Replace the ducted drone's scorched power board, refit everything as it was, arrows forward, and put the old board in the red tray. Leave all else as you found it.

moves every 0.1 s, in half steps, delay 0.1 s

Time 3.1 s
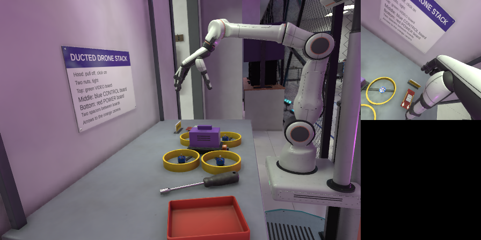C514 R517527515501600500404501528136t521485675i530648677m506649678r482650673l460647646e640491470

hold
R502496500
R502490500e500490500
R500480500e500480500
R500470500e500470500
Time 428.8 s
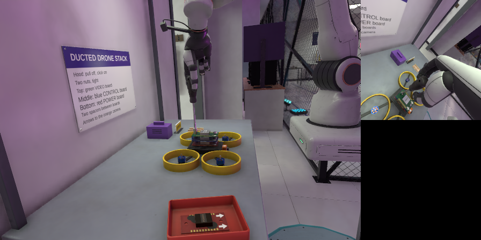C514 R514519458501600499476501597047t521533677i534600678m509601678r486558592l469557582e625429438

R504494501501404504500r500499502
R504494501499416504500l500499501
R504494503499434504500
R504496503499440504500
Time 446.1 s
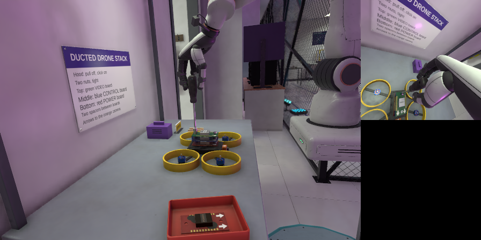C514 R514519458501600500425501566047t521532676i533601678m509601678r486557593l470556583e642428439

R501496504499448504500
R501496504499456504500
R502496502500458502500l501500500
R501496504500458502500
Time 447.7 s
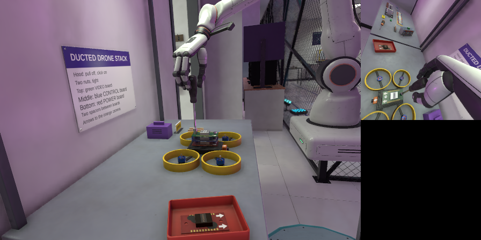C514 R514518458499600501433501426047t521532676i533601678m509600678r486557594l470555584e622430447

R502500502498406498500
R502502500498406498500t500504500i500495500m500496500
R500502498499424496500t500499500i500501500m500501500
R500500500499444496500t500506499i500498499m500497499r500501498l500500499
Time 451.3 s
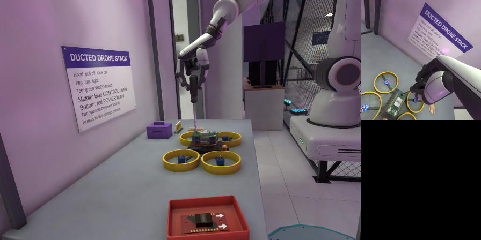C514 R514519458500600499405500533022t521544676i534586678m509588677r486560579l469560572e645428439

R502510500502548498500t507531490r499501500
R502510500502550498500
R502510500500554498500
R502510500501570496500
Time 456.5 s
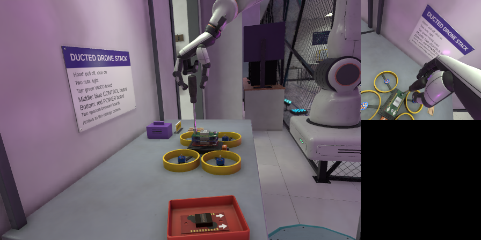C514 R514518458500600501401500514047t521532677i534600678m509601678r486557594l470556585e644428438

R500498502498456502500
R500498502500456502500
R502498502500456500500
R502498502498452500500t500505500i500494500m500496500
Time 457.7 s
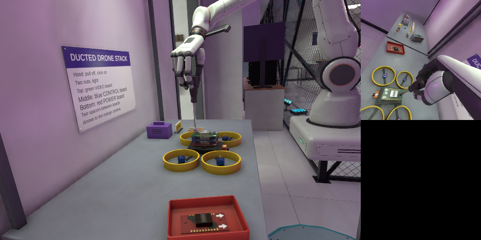C514 R514518458499600500441500419032t522539677i534593678m509593677r486557594l470555585e621430448

Rm500496500
R502498500i500501500m500495500l501500500
Rm500495500
Rm500495500
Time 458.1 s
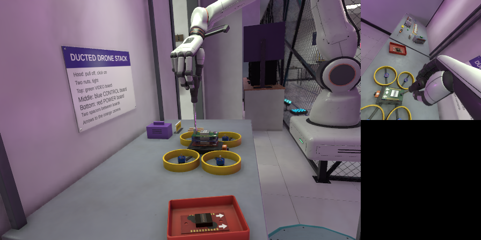C514 R514518458500600500442500419031t521538677i534593678m509587678r486557594l470555584e620430448

Rm500495500
R504500501500506500500t500505499i500498500m500498499
R506504499500524500500t501514497i499494499m500496498r500501497l500501498
R507506497500544500500t501518496i499493498m500495497r500500496l501500496
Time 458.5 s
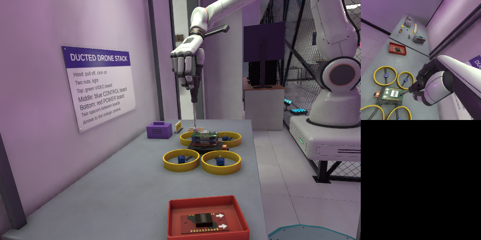C514 R514519458500600500439500421029t521538677i534593678m509584678r486557594l470555584e622430447

R507506497500560500500t501517496i499493498m500492497r500500496l501501496
R504506499500568500500t502519495i499491498m500490496r500500496l501501496
R502506498502564500500t504522493i498490497m499488495r500500496l501501496
R502506498502556500500t504526492i498488496m499487494r500500496
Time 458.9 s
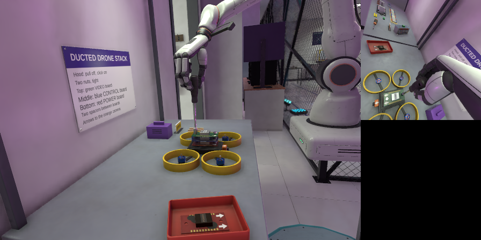C514 R514519458501600499411500455024t520542676i534591678m509584678r486557589l470557579e635428441

R504506499502552500500t505528491i498487496m499486494r500501496l500501497
R504506499502550500500r500501496l500501497
R502506498502546500500t505528491r500501496l500501497
R502506498500544500500m499486494r499501496l500501497
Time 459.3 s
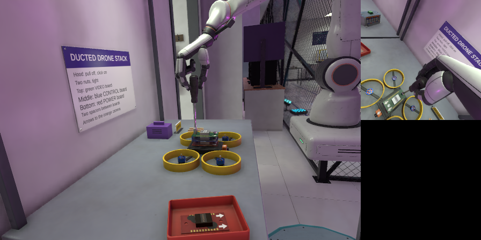C514 R515519458501600500400500492023t520543676i534591677m509584677r486558584l470558575e643428439

R502506498500544500500
R502508498502542500500
R502508498502542498500r500502499l500501499
R502508498500542498500
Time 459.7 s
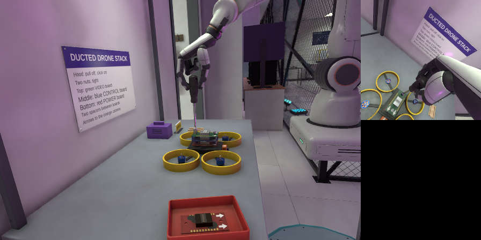C514 R514519458499600499403500524023t520543676i534591677m508584677r486558581l469559573e646428438

R502508500500546498500
R502508500502546498500t507528491r499502499
R500508500502544498500
R500508500500546498500
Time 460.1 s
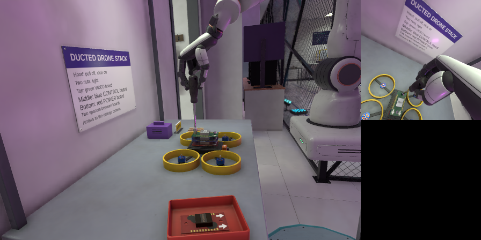C514 R514519458499600500416500554023t519543676i534591677m508584677r486561580l469560572e644428439

R502508500500538498500
R502508500502522498500
hold
hold
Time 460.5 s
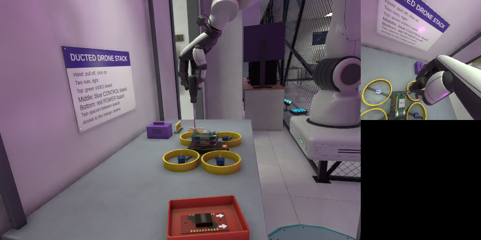C514 R514519458499600500429499571023t519543676i534591677m508584677r485561579l469560572e641428439

R502510500498540498500t509528491i497486496
R500510500498578498500
R496510499501592496500
R500512500501590496500
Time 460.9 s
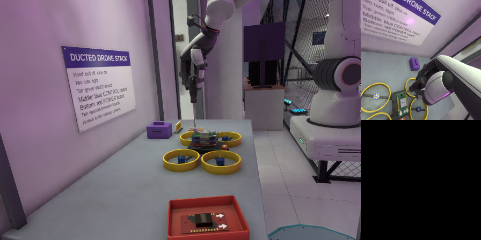C514 R514519458499600499452500588023t519543676i534591677m508584678r485561579l469560572e634428439

R502512498499576496500
R502512498499554496500t512528491m500485493
R502512500501532496500
Rt517528491i497488496
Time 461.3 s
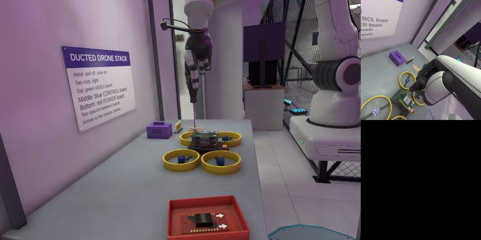C514 R513519458499600500506500600023t514543675i534589677m509585678r485561579l469560572e616431436

hold
hold
R504510501498486500500t519527492i497489497m499485494
R502510502498470500500t520524493i497491497m499487494
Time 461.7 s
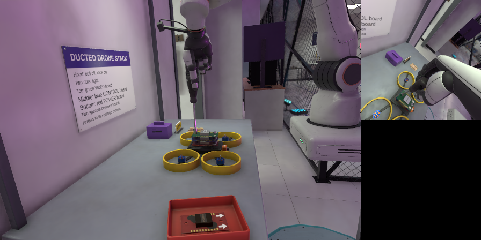C514 R513519458499600501506500600023t514543675i534589677m509585678r485561579l469560572e617431437

R504508503500466498500t518521494i497491497
R504508501500472498500t515520495i497491497m499488495
R504504501500480500500t513518495m499489496
R502500502500488500500t508513497i498492498m500492497
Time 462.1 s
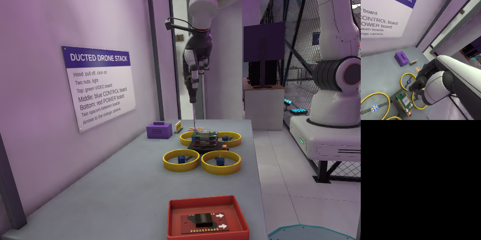C514 R514519458500600500481500598024t521543676i534592678m508584677r485561579l469560572e624429438

R502500502500492500500t502505499i500497499m500498499
R502500500500490500500t498500500i501500500m500502500
R502498500500482502500t498499500i500501500m500503500
R502498502500476502500t499499500i500502500m500503500
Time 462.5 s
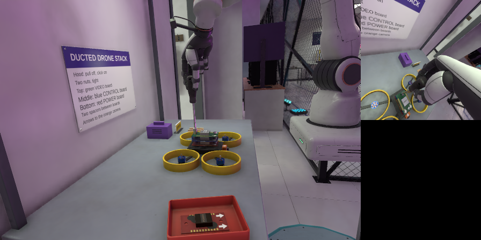C514 R514519458500600500472500596026t521541676i535593678m508584677r485561579l469560572e628429438

R504498503500470500500t499498500m500503500
R504498501502466500500i500501500
R502496500502458502500t500498500i500502500m500502500
R502496502500450502500i500501500m500506500r500499502l500499502
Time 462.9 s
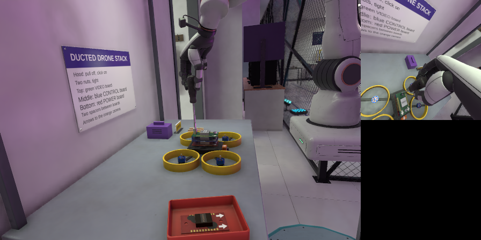C514 R514519458501600500453500588030t520540676i534594678m508588677r485561579l469560572e633428439

R502496502500456502500t501499500i499499500m501506500r501495505l500497507
R502496502500468502500t501503500i499498500m501498500r501496514l501496512
R502498500500480502500t501505500i499496500m501496500
R502498502500488502500i500496500
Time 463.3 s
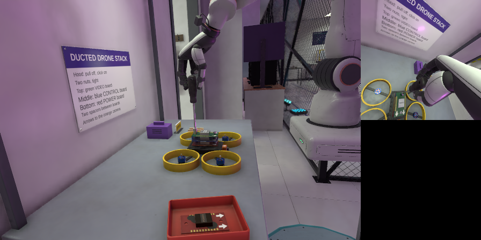C514 R514518458501600501426500568031t521540676i534594678m509591677r486556589l469556581e641428439

Rt500499500i500496500m500501500
Rt500503500i500499500m500499500l501500500
Rt501510498i499497499m499495499r499501497l501500498
Rt502514497i499496499m499494498r500500496l501501496
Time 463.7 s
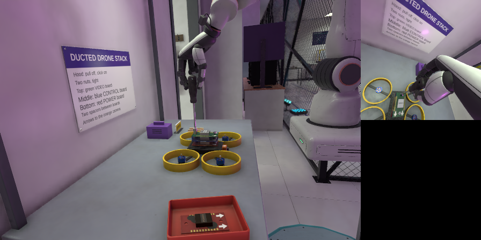C514 R514518458500600500424500565029t521540677i534592678m509590678r486557594l470556584e642428439

Rt501512497r500500496
Rt501512497i499493498m500494498r500500496l501501496
R502496500r500500496l501501497
R504494499r500500496l501501497
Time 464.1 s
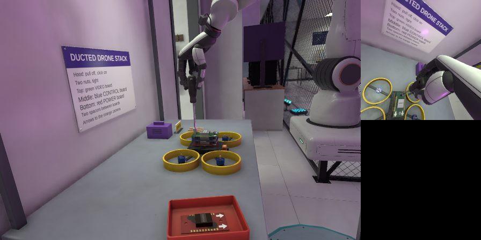C514 R514518458500600500424500565026t521543676i533592678m509589678r486557588l470557579e642428439

R502490498r500501496l500501497
R502488500
R502486500500496500500r499501496l500501497
R506482501500488500500
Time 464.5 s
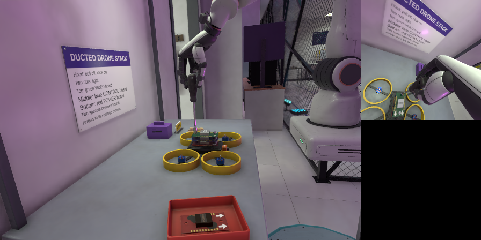C514 R514517458500600500424500565026t521543676i533592678m509589678r486558584l470558576e643428439

R510484500498476500500t501514496m500493497r499501497l500501497
R515488499498462500500t501516496i499492498r500502498
R517492497498454500500t501517495i499491498m500492497
R517494497498454502500r500502499l500500499
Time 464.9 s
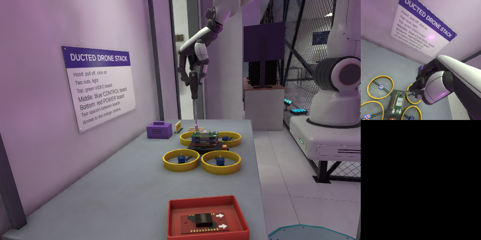C514 R516514457501600500412501547026t521543676i534592678m509588678r486559580l469559573e648428439

R516496499500454502500r499502499
R516498499500454502500
R516496499498456502500
R515498499498456502500
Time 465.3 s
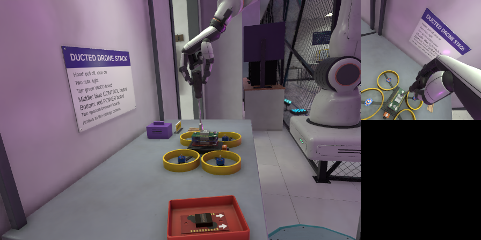C514 R519514456501600500401501513026t521543676i534591678m509589678r485561580l469559572e651428437

R515498497498456500500
R517500497498454500500
R517498497498454500500
R517498497498448500500
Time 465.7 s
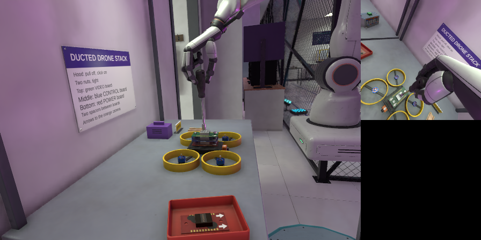C514 R523514455501600500402501479026t521543676i534591678m509589678r485561580l469559572e649428436

R519498496498442500500
R521500496498438500500
R521500496498440498500
R519500496498444498500
